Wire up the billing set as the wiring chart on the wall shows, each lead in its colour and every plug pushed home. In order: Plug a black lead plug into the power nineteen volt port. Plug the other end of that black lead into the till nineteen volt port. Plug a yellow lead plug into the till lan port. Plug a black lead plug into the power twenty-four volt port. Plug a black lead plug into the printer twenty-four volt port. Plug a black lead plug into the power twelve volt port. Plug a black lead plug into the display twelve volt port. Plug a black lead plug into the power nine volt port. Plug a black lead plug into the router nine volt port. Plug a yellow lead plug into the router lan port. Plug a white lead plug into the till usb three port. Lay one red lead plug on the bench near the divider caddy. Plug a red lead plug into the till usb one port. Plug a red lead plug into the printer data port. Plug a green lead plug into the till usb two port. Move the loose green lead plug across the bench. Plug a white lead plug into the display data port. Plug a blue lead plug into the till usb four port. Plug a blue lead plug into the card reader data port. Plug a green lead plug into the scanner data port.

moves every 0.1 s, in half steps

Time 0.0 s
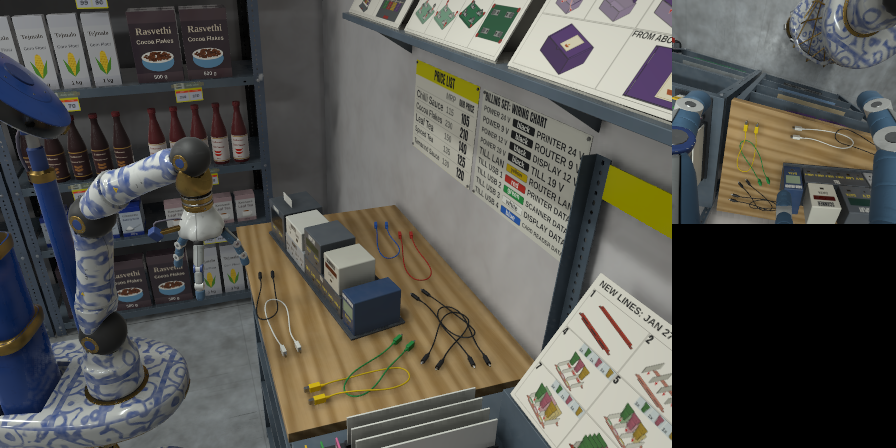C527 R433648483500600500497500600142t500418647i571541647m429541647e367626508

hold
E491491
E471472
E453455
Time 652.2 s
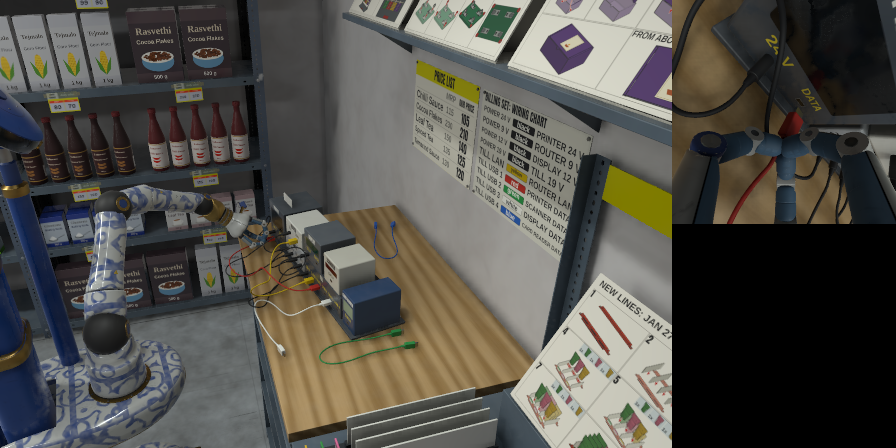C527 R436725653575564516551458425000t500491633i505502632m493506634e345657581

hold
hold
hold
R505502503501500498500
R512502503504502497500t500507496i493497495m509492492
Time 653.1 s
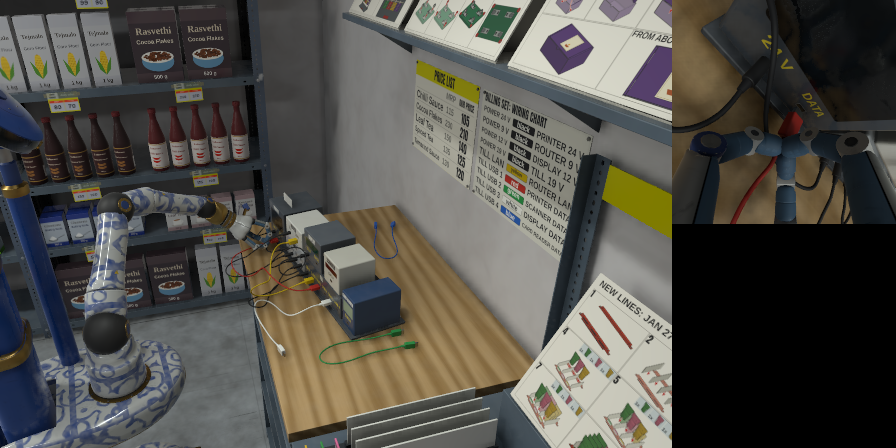C527 R439727654577562516550458424000t500491633i506502632m494506634e346658583

Ri494498496
hold
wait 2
R500500500501500498500
R500498500504498497500
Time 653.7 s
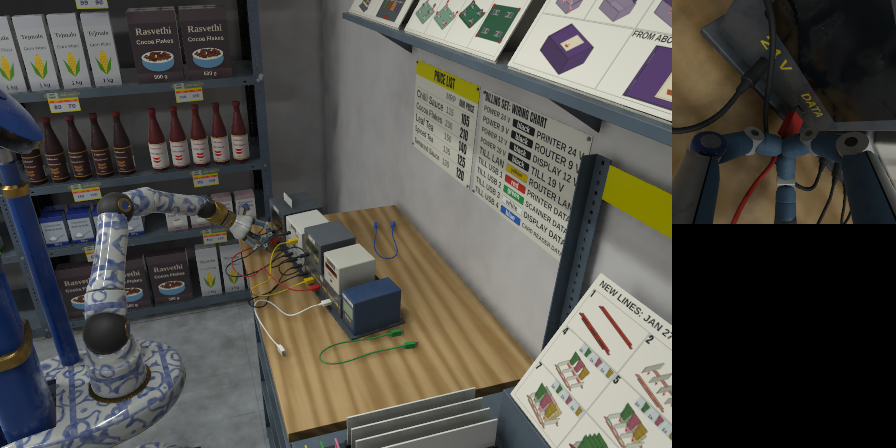C527 R439727654577562516550458424000t500491633i506502632m494506634e345659583

R502498501
R506500501501500498500
R508500502
R508500502
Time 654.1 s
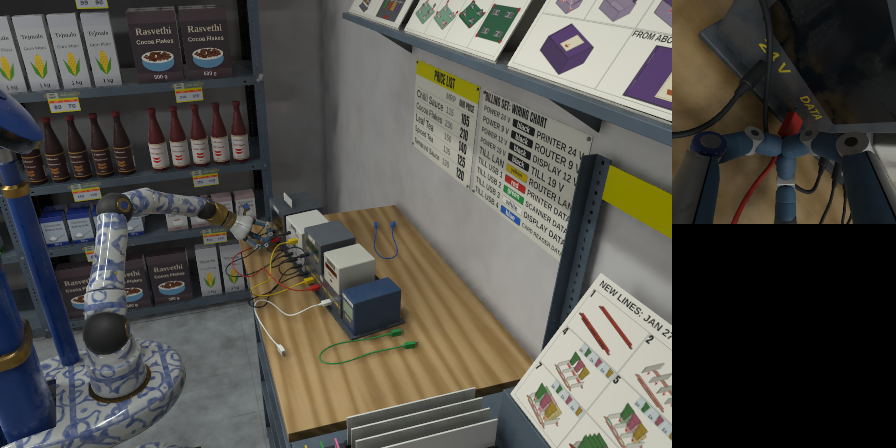C527 R440726654578561518550459424000t500491633i506502632m493506634e345659583

R507500503
R509500504t500507496i493497495m509492492
Rt500507495i492496494m510492491
Rt500508495m511492491
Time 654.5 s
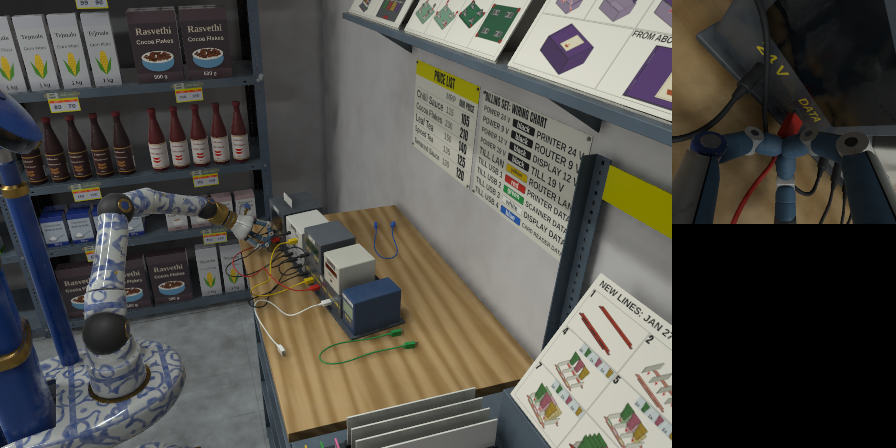C527 R440726655578561518550459424000t500491633i505502632m493506634e345659583

hold
hold
R510500503t500509494i490496493m512491489
R511500505
R511500505i490495492m513491489
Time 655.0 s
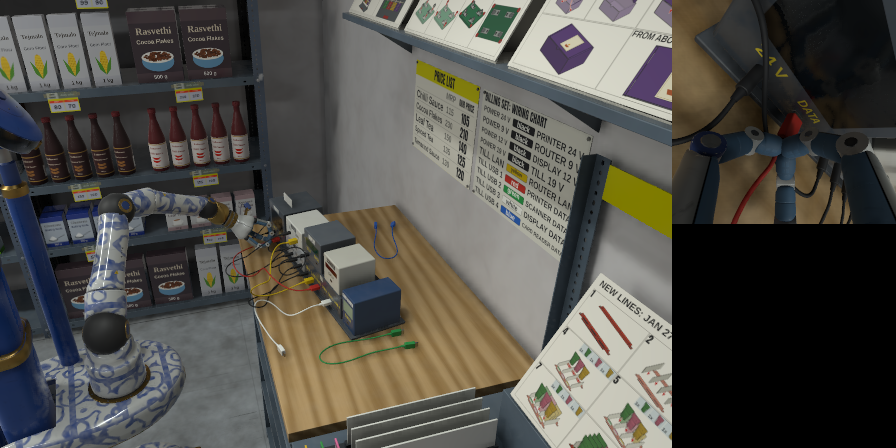C527 R441726655578561518550459424000t500491633i505502631m493506634e346659584

R513502504
R516502503
R515502505
R512500503
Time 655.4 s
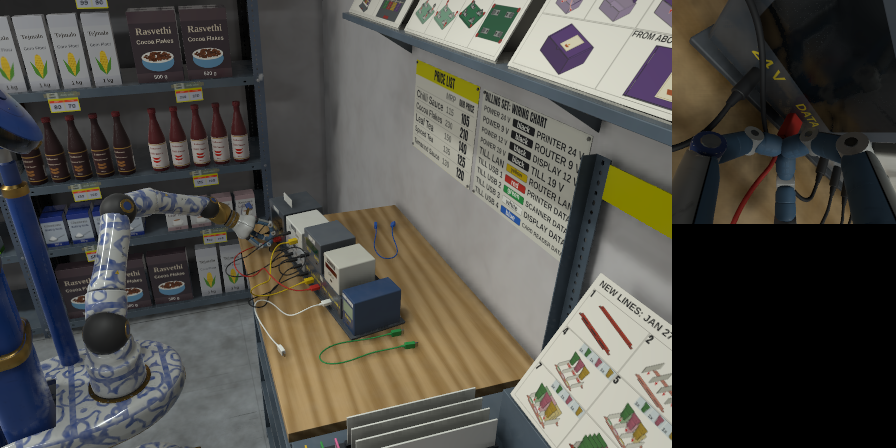C527 R442726656578561518550459424000t500491633i505502631m493506634e347660584

R510500503
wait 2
R504500500t500508495i492496494m511492491
R499500497t500501497i499500497m504496494
R497500496t500494499i507505500m495501497
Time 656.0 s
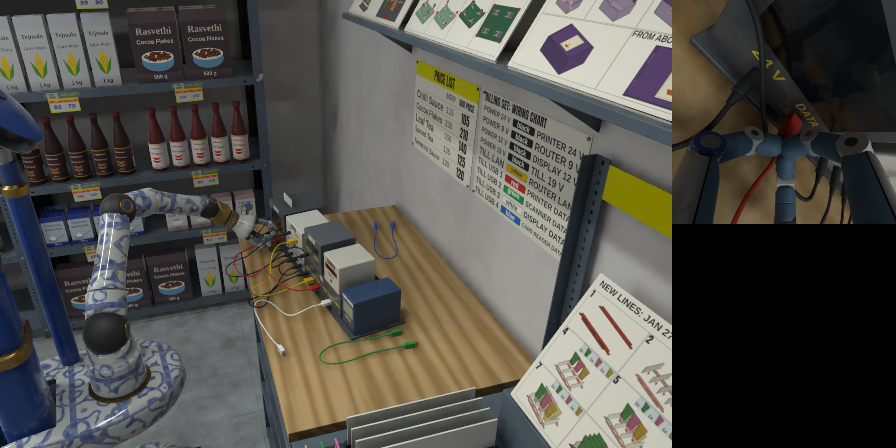C527 R442726655578561518550459424000t500491633i505502631m493506634e346660584

R497500496t500492500i510507501m492503499
R496500498t500493501m490504501
Rm494503501
R498494499
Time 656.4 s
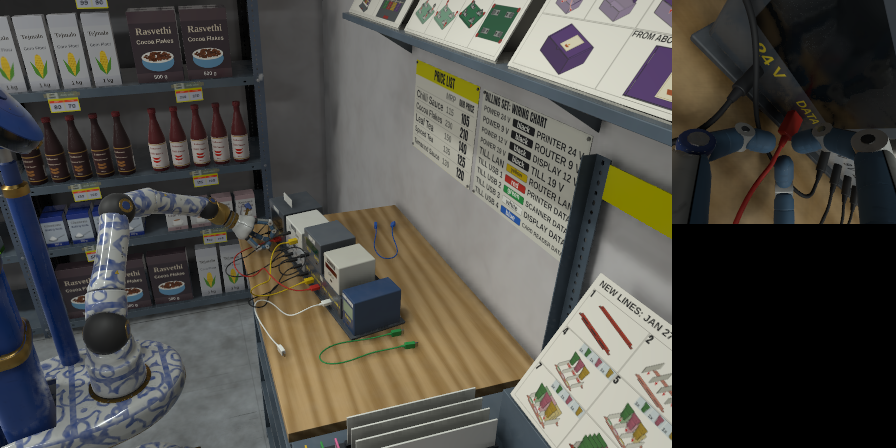C527 R441726655578561518550459424019t500483633i515508632m485509633e346659584

R496486498501500503500
R495476497497500516500
R492466494494500531500
R486454491493500537500
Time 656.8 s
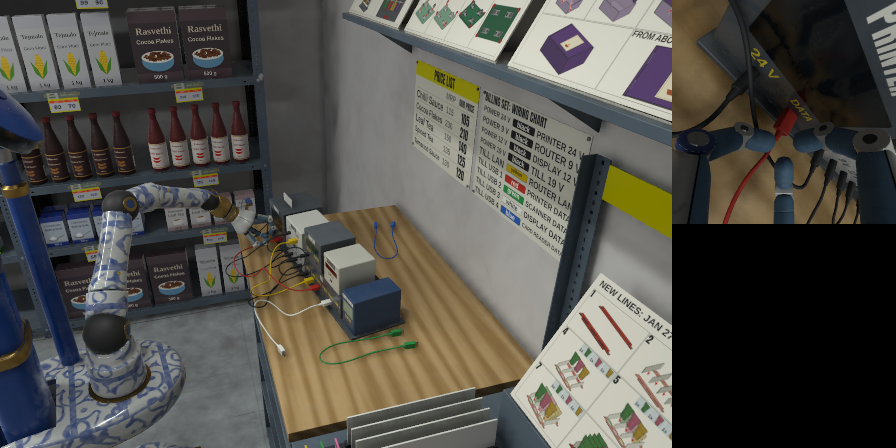C527 R440722654570569516554463424020t500482633i516509632m484509632e352655579

R480450491493500537500
R486468493495500524500m501500500
hold
hold
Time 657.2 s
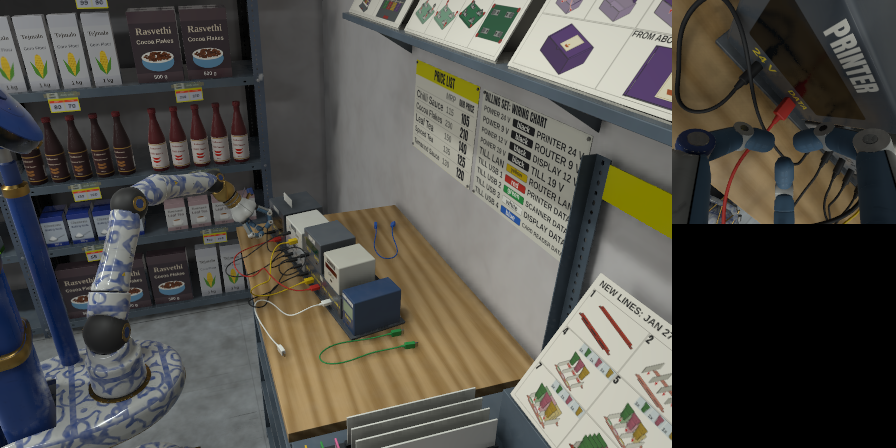C527 R437715653558581514559470425020t500482633i516509632m485509632e359652576

hold
R500498500
R500490500e501492498
R501478498e501478498
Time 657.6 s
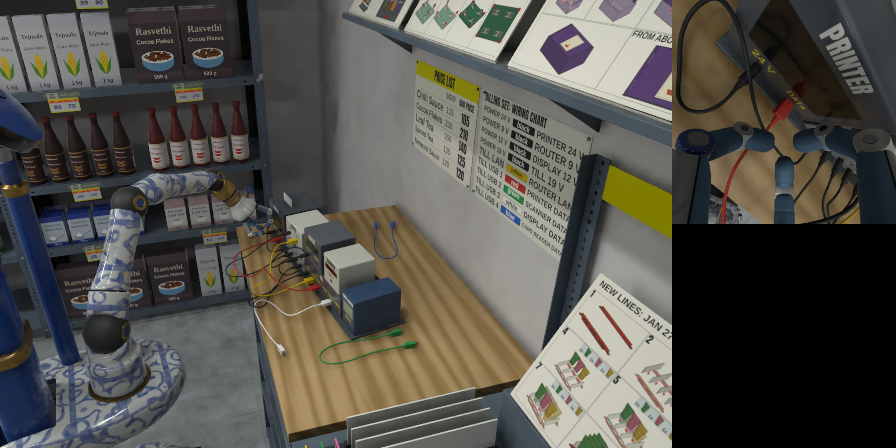C527 R437714653558581514559470425020t500482633i516509632m485509632e359651575

R501464498e500464500
R500454500e500458500
R498448499e501456498
R498450499e501458498
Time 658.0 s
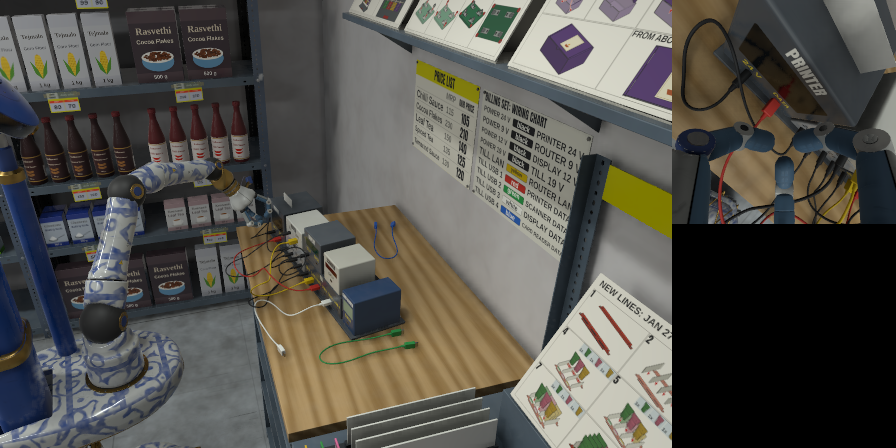C527 R437705653558581514559470425020t500482633i516509632m485509632e359643575

R500456500e500460500
R502462501e499462502
R500464500e499462502
R500462500e500460500
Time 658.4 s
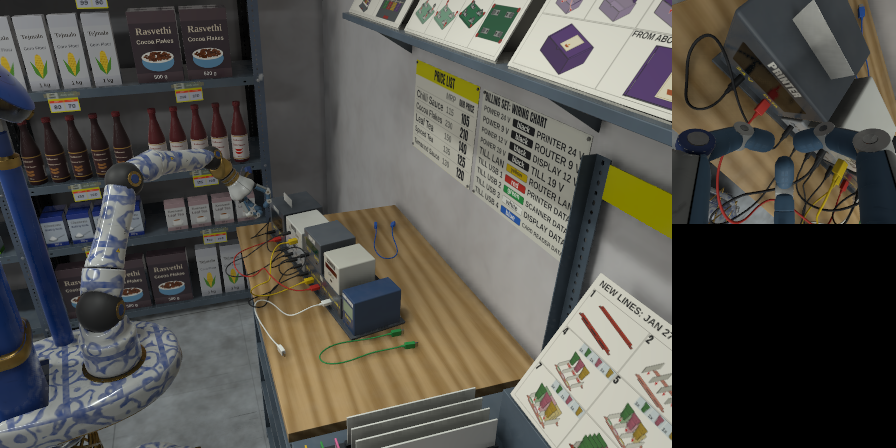C527 R437695653558581514559470425020t500482633i516509632m485509632e359634575

R500462500e500460500
R500460500e500460500
R500466500e499460502
R500478500e499468502
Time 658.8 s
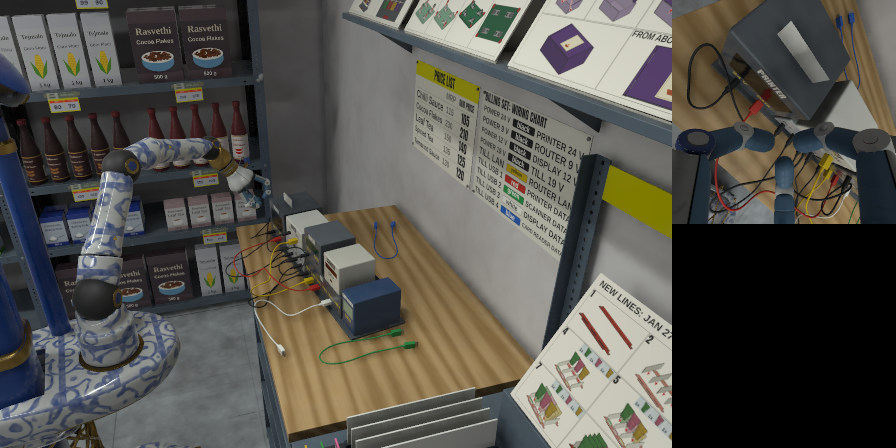C527 R437687653558581514559470425020t500482633i516509632m485509632e359625575

Re499486502
hold
hold
hold
hold
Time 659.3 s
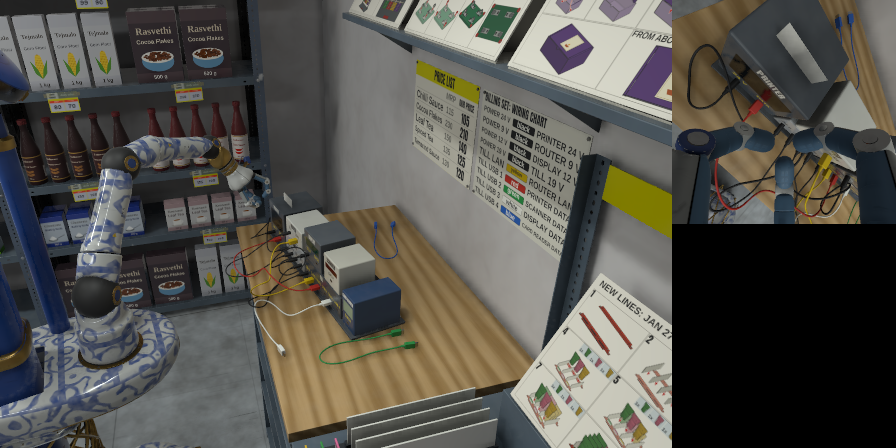C527 R437687653558581514559470425020t500482633i516509632m485509632e359623576

B500499500
B500492500
B501482500
B502472500
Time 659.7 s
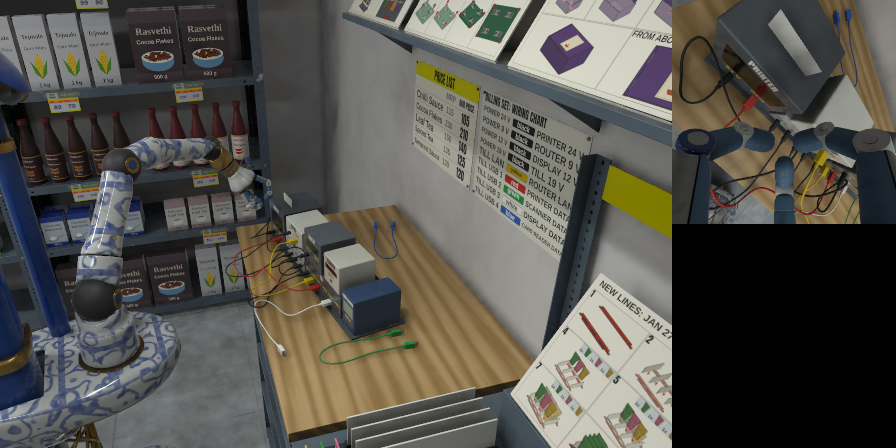C527 R439687648558581514559470425020t500482633i516509632m485509632e361623572

B502463501
B502455501
B502447500
B503441500
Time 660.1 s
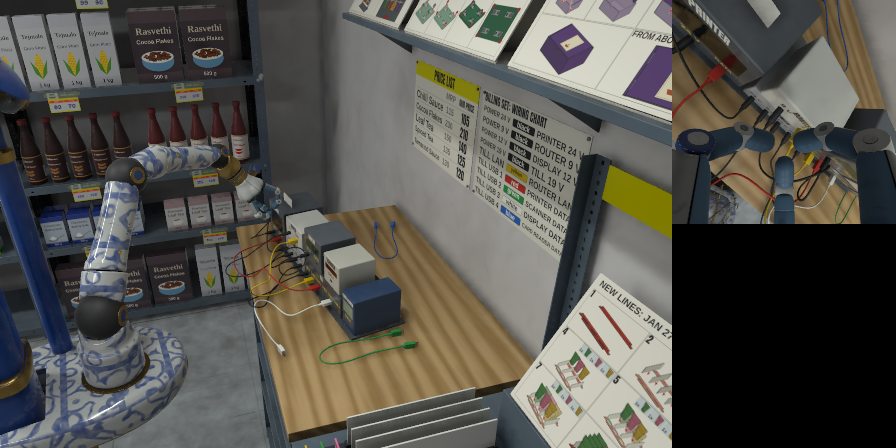C527 R449687629558581514559470425020t500482633i516509632m485509632e370623555

B503439501
B503436501
B503436500
B503437501
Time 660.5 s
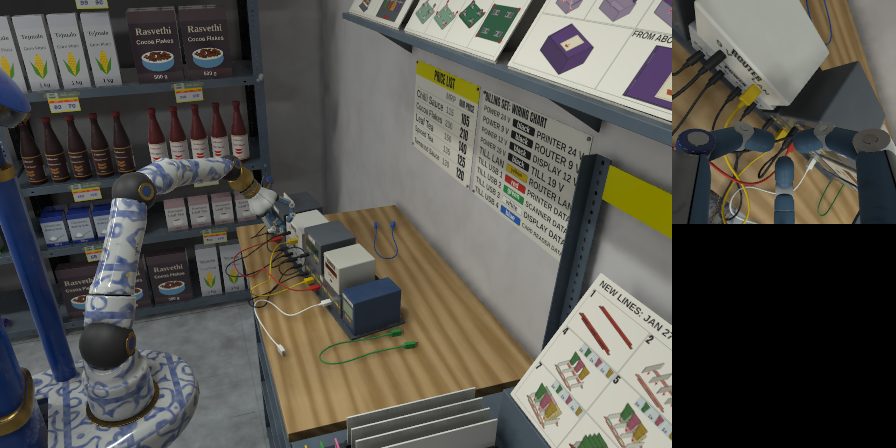C527 R462687605558581514560470425020t500482633i516509632m485509632e383623530

B503440501
B503446500
B503452500
B502460501
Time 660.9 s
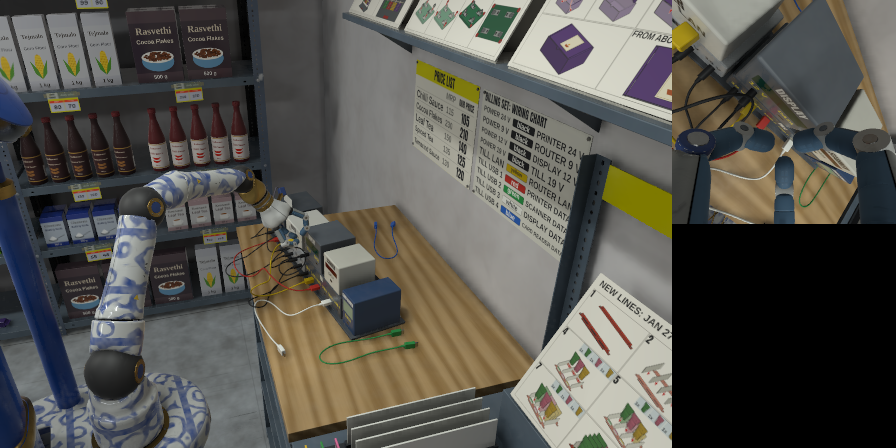C527 R473687585557581514560470426020t500482633i516509632m485509632e394623509

B501470501
B501480500
B501490500
hold
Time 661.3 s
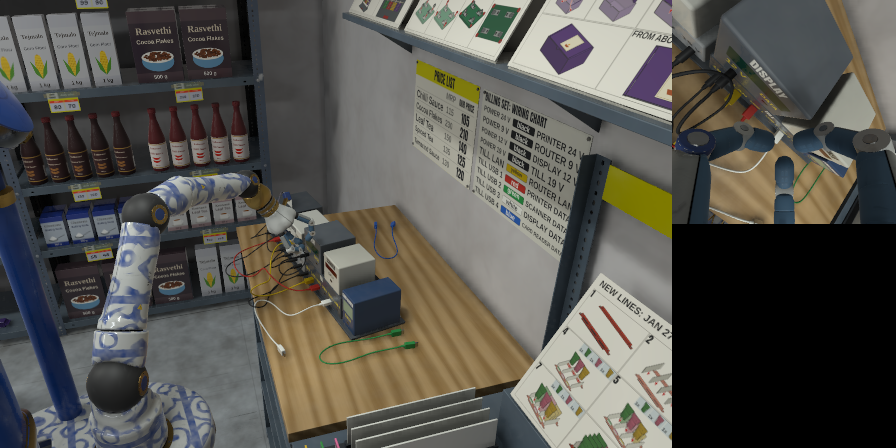C527 R476687578557581514560470426020t500482633i516509632m485509632e399623501

hold
hold
hold
hold
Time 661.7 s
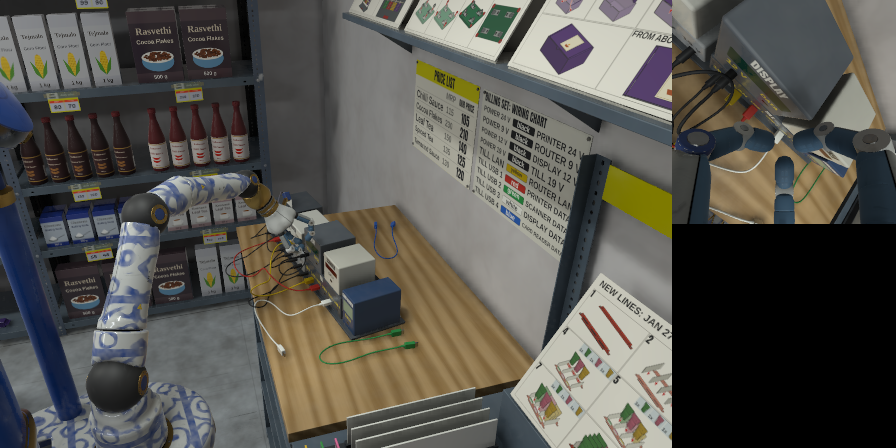C527 R476687579557581514560470426020t500482633i516509632m485509632e399623501

R531480473499500502500t500499500i501501500m498500500
R565462445t500497500i503502500m496502500
R578464431500500504500
R578476431m498501500
